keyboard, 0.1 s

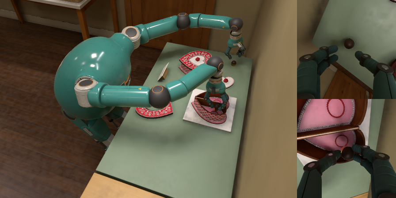R 313 948 843, 16 97 -17, 89 -22 -40, 22, tips 0 -19 146, 12 19 147, -12 20 146. L 503 966 1265, 21 97 11, -94 23 -24, 36, tips 0 27 146, 12 -26 147, -12 -26 147. Base. Camera 1838, -1 73 69, 100 2 0

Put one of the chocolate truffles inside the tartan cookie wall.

R> a1 f5 w3 i1 q1 l1 x15 L> d1 f7 s2
